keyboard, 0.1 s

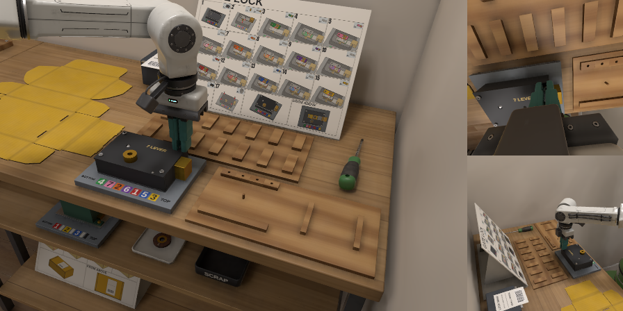R -86 448 637, 1 100 0, 95 0 -32, 8. Base. Camera 1368, 2 60 80, 100 -4 0

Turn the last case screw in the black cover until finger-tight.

> e12 x8
